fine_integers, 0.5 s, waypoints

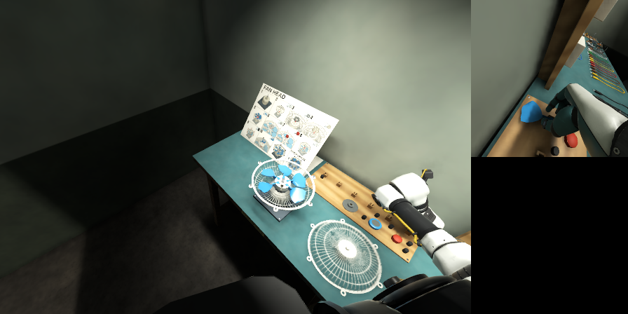R 192 -727 35, 11 -23 -97, -91 -42 0, 5, tips 15 32 124, 16 62 125, 7 43 74, -9 40 66, -21 39 59. Base. Head -15 46. Camera 69 -28 708, 67 -18 -72, -26 -97 0
19175,-72694,3538,25120,-16108,3253,515,1503,3235,12444,1558,6170,12534,659,4331,7398,-946,4034,6580,-2146,3914,5924,0,0,0,-2621,8019

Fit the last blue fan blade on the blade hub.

19175,-72694,2138,25038,-16140,3352,495,1494,3252,12440,1556,6260,12518,654,4351,7366,-949,3942,6518,-2101,3809,5813,3,-8,-2,-2470,8031
